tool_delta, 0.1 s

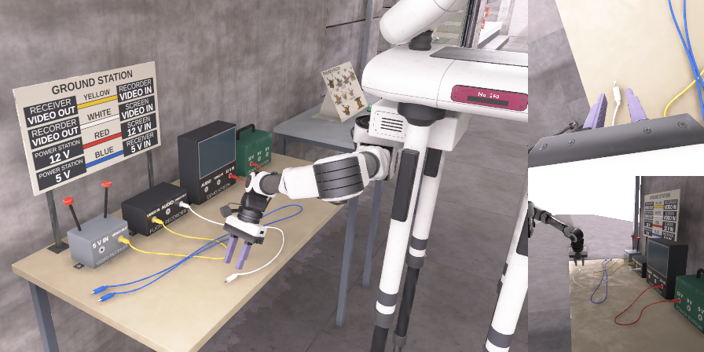R -67 731 1057, -30 88 -36, -77 0 64, 34. Base. Camera 785, 1 41 91, 100 -2 0

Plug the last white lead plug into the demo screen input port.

R492498525500500502500 B500500500
